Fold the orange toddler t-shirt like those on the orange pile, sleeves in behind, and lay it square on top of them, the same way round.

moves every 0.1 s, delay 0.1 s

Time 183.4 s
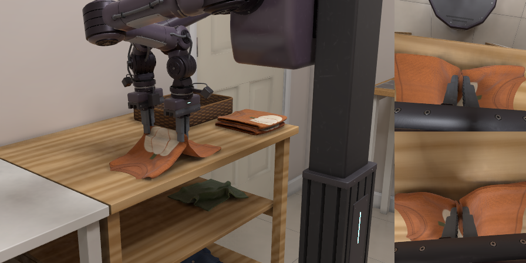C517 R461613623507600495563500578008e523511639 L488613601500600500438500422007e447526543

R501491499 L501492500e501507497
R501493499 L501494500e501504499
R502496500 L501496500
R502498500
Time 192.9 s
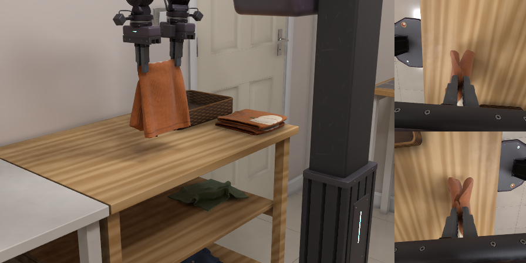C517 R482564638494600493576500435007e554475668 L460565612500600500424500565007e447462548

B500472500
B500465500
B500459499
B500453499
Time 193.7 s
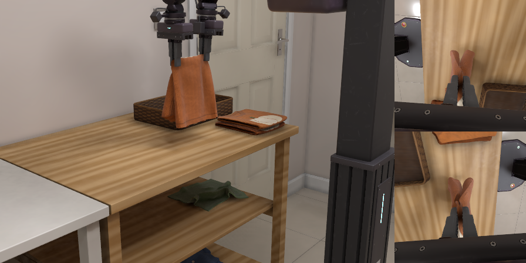C517 R508564669494600493576500435007e580475698 L486565643500600500424500565007e473462577

B500440500
B500440499
B500441499
B500442500
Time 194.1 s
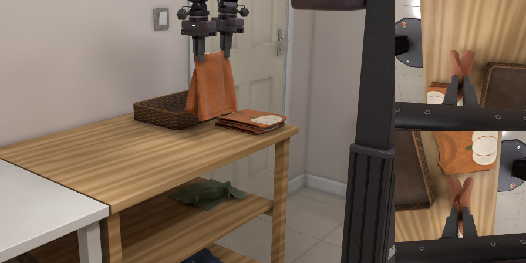C517 R527565690494600493576500435007e597475718 L504565664500600500424500565007e491462598

B500445500
B500450500
B500454500
B500460500
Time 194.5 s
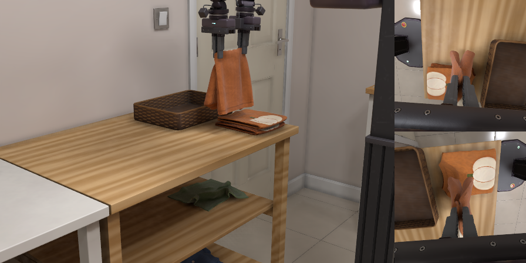C517 R542565707494600493576500435007e612475735 L519564681500600499424500565007e506462615

B500466499
B500473499
B500480500
B500488501
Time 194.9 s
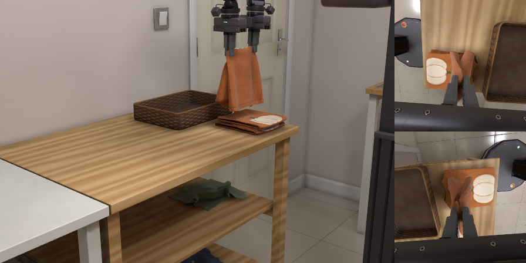C517 R550565717494600493576500435007e621475745 L528565691500600499424500565007e514462625

hold
hold
hold
hold
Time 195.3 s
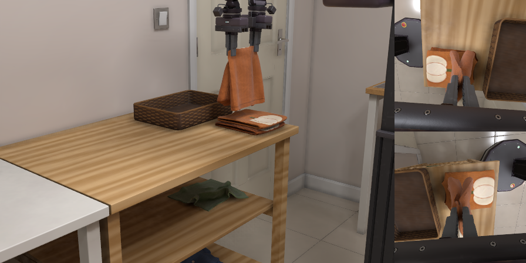C517 R550564717494600493576500435007e621475745 L528565691500600500424500565007e514462625

hold
hold
L502499500
R501499499
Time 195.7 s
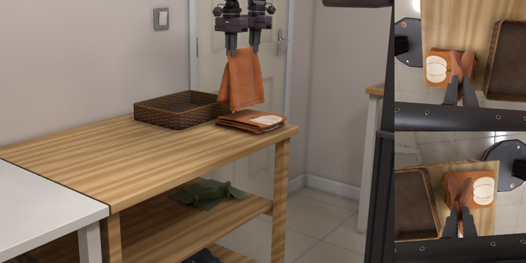C517 R551565717494600493576500435007e621475745 L528565691500600500424500565007e515462626

hold
hold
R500499499501500501500 L500499499501500501500
R500498502e499496500 L499498500
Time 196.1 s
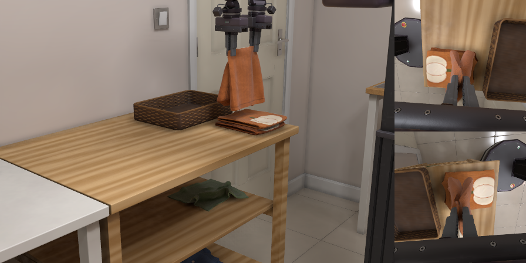C517 R550564717494600494576501435007e621475746 L528565691500600500424500565007e515462625

R500498503502500502500e499494500 L499497501502500502500
R499499503503500503500 L499498503503500503500
R499500503503500504500 L498500503504500504500
R498500504504500504500 L498501503504500504500
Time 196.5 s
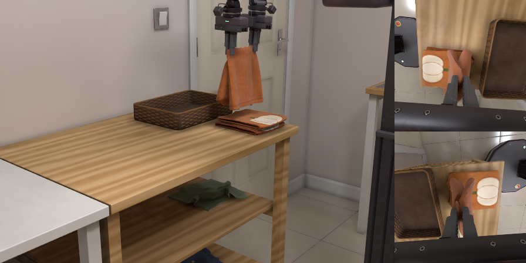C517 R550564719489599497576506435007e623473746 L527564692495600504424494565007e514462625

R497500505504500505500 L498500504504500505500
R497500505504500505500 L497500505504499505500
R497501505505500505500 L497500505505499505500
R497501505505500506500 L497501505505500505500
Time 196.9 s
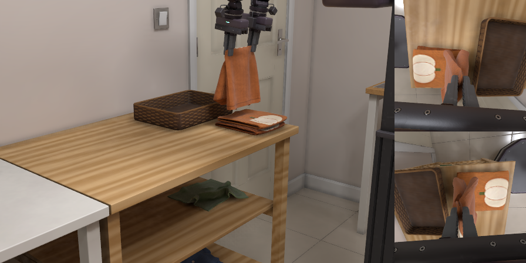C517 R548565721482598504575516436007e624473747 L525565695488599510425484564007e514462624

R497500505505500506500 L497501505505500506500
R497500506505500505500 L497501505505500506500
R497501505505499505500 L497501505505500505500
R497501505505499505500 L497500505504500505500
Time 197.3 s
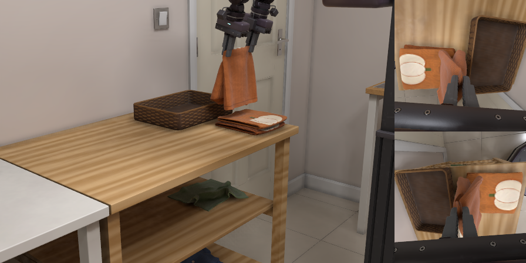C517 R546565724474596510574527438007e627474748 L523565698480596517426473562007e514463625

R496500505504500505500 L497500504504500505500
R497500504504500505500 L497500504504500505500
R498501504504500505500 L498501504504499504500
R498500503503500504500 L499500503504500504500
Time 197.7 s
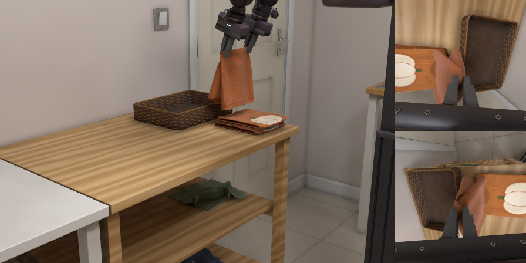C517 R544566727467593516571536440007e628475749 L522566700473593523428465560007e515463626

R498500503503500503500 L499500502503500503500
R499500502503500503500 L499500502502500503500
R500500500 L499500501
R500499500 L500499500501500501500
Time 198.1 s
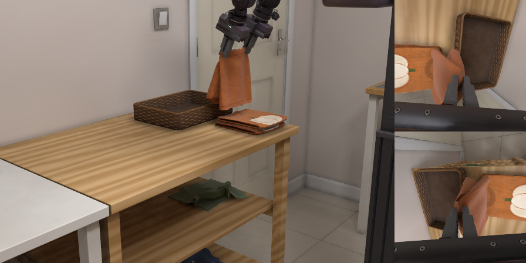C517 R543566728463591519570541441007e629475749 L521566701469592525430460559007e515464626

hold
hold
hold
hold
L500500498
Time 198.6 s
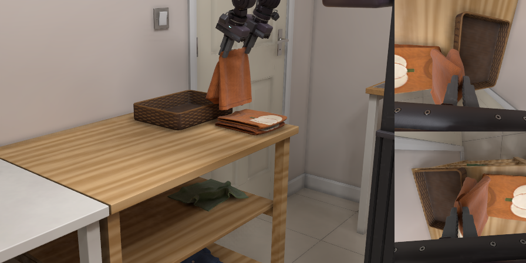C517 R543566728463591519570541441007e629475749 L521566701469591526430459559007e515464626

R500501498 L500501498
L500501498
hold
R501499499
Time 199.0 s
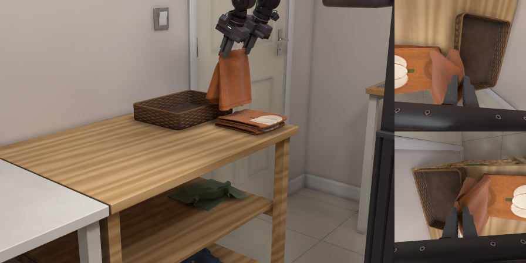C517 R543567728463591519570541441007e629476749 L521567701469591526430459559007e515464626

hold
hold
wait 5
R500499500 L500500500
R498499501501500501500 L499500501e502499504
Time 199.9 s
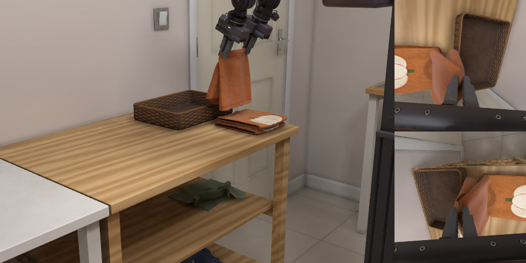C517 R543567728463591519570541441007e629476749 L521567701469591526430459559007e515464626

R497500502 L498500502501500501500
R497500503501500501500 L497499503
R497500503501500502500 L496500503501500501500
R497500503 L496500503501500502500
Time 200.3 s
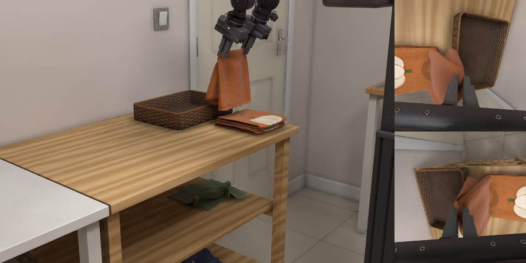C517 R541567729462590520569542442007e629476749 L519567703468591527430458558007e515464627

R497501504502500501500 L497501503502500502500
R497501503502500502500 L497501503
R497502502e497499499 L497501502501500501500
R498502502501500502500 L497502502501500502500
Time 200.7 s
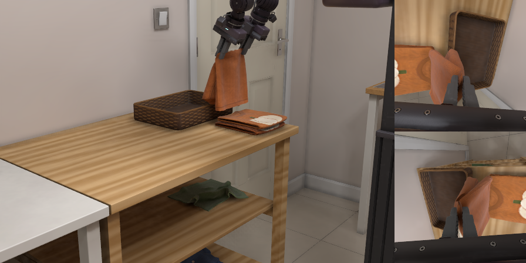C517 R540568731460589522568545442007e629476749 L517568705466590528431456557007e515465628

R498502501502500502500 L498503501502500502500
R499503501502500502500 L499503500502500502500
R500504500 L500504500502500502500
R500506500501500501500 L500506500
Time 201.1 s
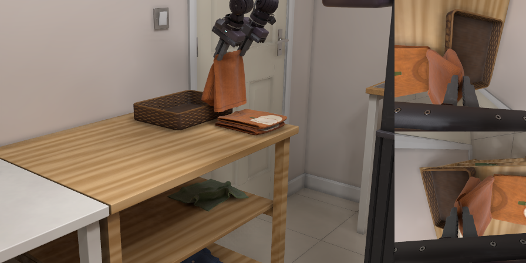C517 R539570732458587524567548444007e628477749 L516570705463588530433452556007e515466628

R500507500502500502500 L500507500501500501500
R500507500502500502500 L500507499502500502500
R500506499501500502500 L500506499502500502500
R501505498502500502500 L501505498501500502500
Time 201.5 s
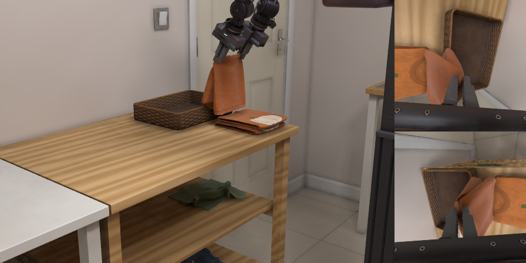C517 R538573733456586525566550445007e628479748 L516573706461586532434449555007e515468629

R504504497502500502500 L503504496502500502500
R506504495502500502500 L506504494502500502500
R508503493502500502500 L508503493502500502500
R509502491502500502500 L509502492502500502500e501502503
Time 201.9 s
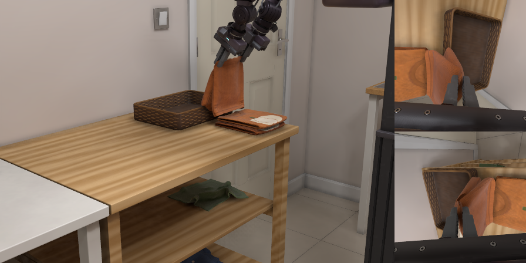C517 R540575731453584528565554446007e630481749 L517575704459584534435446554007e515470629

R510502490501500502500 L510502490502500502500e501500503
R510503490501500502500 L510502491501500502500
R509503492502500502500 L509503492501500502500
R508504493 L508504493
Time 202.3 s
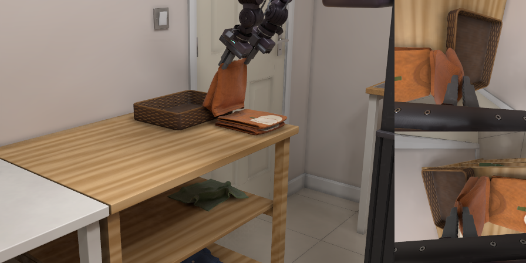C517 R544577728451582529563557447007e631482749 L522576701456582536437443553007e516470630

R506503493501500502500 L507504493501500501500
R506503493 L506504493502500502500
R506503494502500501500 L506503493
R506503494 L506503494501500501500
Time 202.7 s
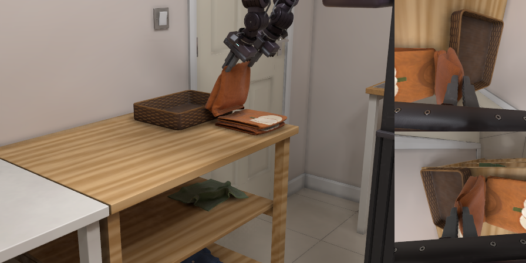C517 R547578725449580531562559448007e632483749 L524579698455581538438441552007e516472630

R506503494501500501500 L505503495
R505503495e499500500 L506503495501500501500e499509498
R504503496501500501500e498499499 L505503495e497511496
R504502496501500501500 L504502495e497510495
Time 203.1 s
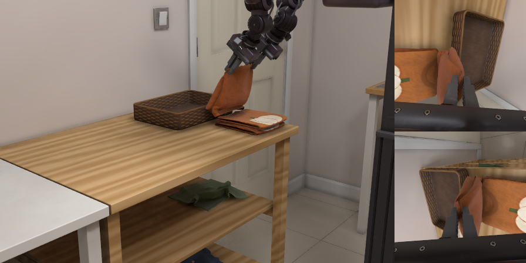C517 R549580724448579532561560449007e632484749 L527580697454580539439440551007e515476630

R503501495 L503501496501500501500
R503501496501500501500 L503501496
hold
R502500499
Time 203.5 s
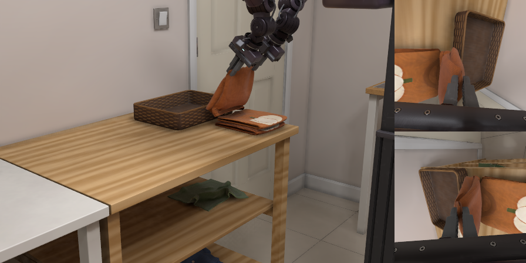C517 R550581722447578533560562450007e632485749 L528581695453579539439439551007e515478629

L501500499
hold
hold
hold
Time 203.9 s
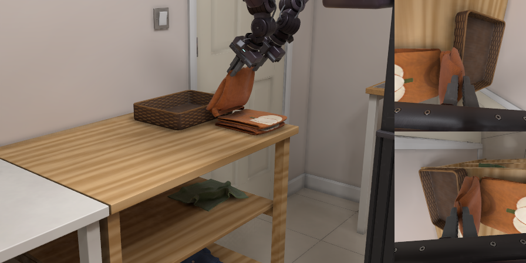C517 R550581722447578533560562450007e632485749 L528581695453579539439439551007e515478629

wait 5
R501498498 L501498498
R502496498 L502496498
R503494497 L503494497
R503494496 L503494497501500501500
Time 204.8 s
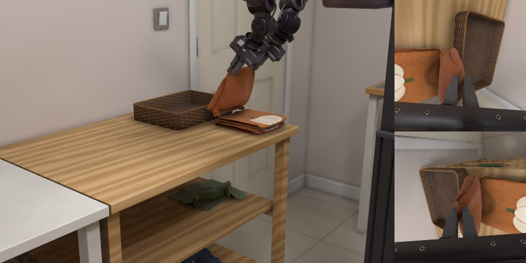C517 R551580722447578533560562450007e633484750 L528580695453579539439439551007e515477629

R504494496501500501500 L504494496
R504494496 L505494496
R505495495501500501500 L505494496501500501500
R505495495 L505494495
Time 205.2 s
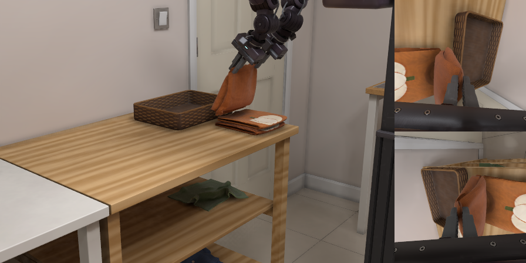C517 R552578720446577533560563450007e634484750 L530578694452578540440437550007e515477629

R506496494501500501500 L506496494501500501500
R506497494e500497500 L506497494501500502500
R507499494501500501500e499497500 L507499493
R507500493501500502500 L507500493501500501500
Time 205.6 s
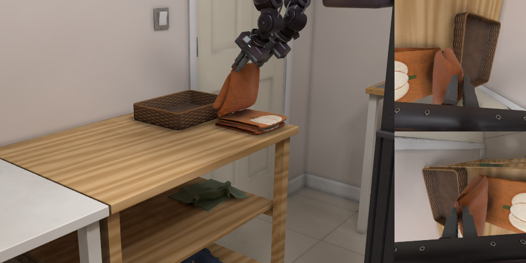C517 R555577718445576534559564451007e635483750 L532577692451577541442436549007e515478629

R507501492501500502500 L508501493
R507500493501500501500 L508501492501500502500
R508501493502500501500 L507501493
R507502493 L507502493501500501500
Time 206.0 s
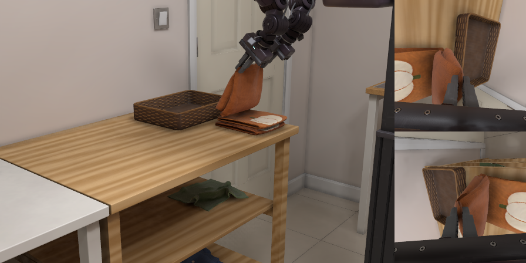C517 R558578716444574536557566452007e635484750 L535578689449575542443434549007e516480630

R506502493501500501500 L507502493502500501500
R506502494501500501500 L506502494
R505502494501500501500 L506503495500500501500
R504502496501500501500 L505502495
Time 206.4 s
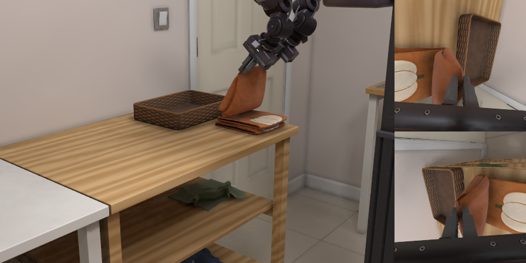C517 R561579713443573537557568453007e634485750 L538579687448574543444433548007e517484631

R503501497 L503501497501499501500
hold
hold
hold
